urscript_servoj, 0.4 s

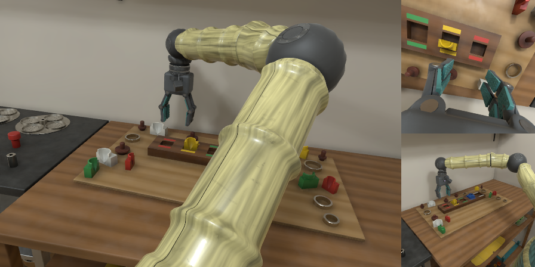R joints 125 23 56 76 -54 -82 45, 865 -110 109, -1 0 -100, 8 100 0, 70. Torso joints 413. Base. Camera 14 -314 461, 90 13 -42, 18 -98 7
servoj([2.1837, 0.4022, 0.9713, 1.3241, -0.9366, -1.4376, 0.7794])
rq_move(95)
set_torso([0.413])
set_base([0.000, 0.000, 0.0000])

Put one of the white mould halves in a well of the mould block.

servoj([2.1124, 0.2566, 0.9850, 1.1570, -0.9140, -1.4401, 0.8253])
set_base([0.000, 0.000, -0.0004])
